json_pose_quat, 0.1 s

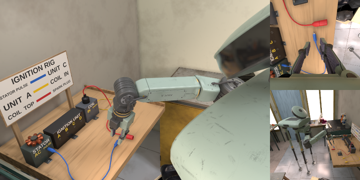R 655 0 70, 34 0 -94, -89 -34 -32, 30. Camera 64 336 648, 70 -52 -49, -62 -78 -6
{"arm": {"position": [0.655, 0.000, 0.070], "rotation": [0.101, -0.805, 0.567, -0.140], "gripper": 0.030}}

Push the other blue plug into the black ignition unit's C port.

{"arm": {"position": [0.658, 0.001, 0.066], "rotation": [0.088, -0.816, 0.558, -0.123]}}
